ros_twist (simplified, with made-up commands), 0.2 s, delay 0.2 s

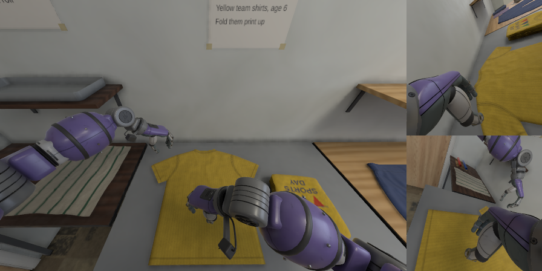R 330 5 124, 0 0 -100, 58 82 0, 39, tips 15 20 124, 21 74 125, 4 74 125, -12 75 122. L 596 179 146, 0 0 -100, -58 81 0, 39, tips 15 -20 124, 21 -74 125, 4 -74 125, -12 -75 122. Base. Head 0 40. Camera 164 0 582, 77 0 -64, 0 -100 0

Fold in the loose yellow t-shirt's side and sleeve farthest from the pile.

right_twist: {linear: {x: -0.070, y: 0.128, z: -0.051}, angular: {x: 0.02, y: -0.01, z: 0.46}}
right_gripper: {position: 0.039}
right_thumb: {thumb_x: 0.000, thumb_y: 0.000, thumb_z: 0.000}
right_index: {index_x: 0.000, index_y: 0.000, index_z: 0.000}
right_middle: {middle_x: 0.000, middle_y: 0.000, middle_z: 0.000}
right_ring: {ring_x: 0.000, ring_y: 0.000, ring_z: 0.000}
left_twist: {linear: {x: 0.000, y: 0.049, z: -0.084}, angular: {x: 0.03, y: 0.00, z: -0.35}}
left_gripper: {position: 0.039}
left_thumb: {thumb_x: 0.000, thumb_y: 0.000, thumb_z: 0.000}
left_index: {index_x: 0.000, index_y: 0.000, index_z: 0.000}
left_middle: {middle_x: 0.000, middle_y: 0.000, middle_z: 0.000}
left_ring: {ring_x: 0.000, ring_y: 0.000, ring_z: 0.000}
cmd_vel: {linear: {x: 0.000, y: 0.000}, angular: {z: 0.00}}
head: {pan: 0.00, tilt: 0.00}
